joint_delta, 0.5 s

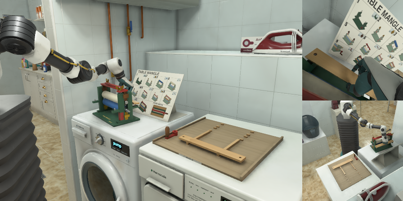R joints 53 23 38 -3 -76 45, 582 -516 969, -11 21 -97, 46 -86 -23, 21, tips 14 22 124, 15 72 125, 7 45 62, -10 43 56, -22 42 51. Torso joints 443. Base. Camera -788 -516 1306, 96 -12 -26, -13 -99 -2

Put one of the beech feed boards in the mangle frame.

R500498484498516502485t502516496i502484496m500499501r500499500l501499501 B500500500
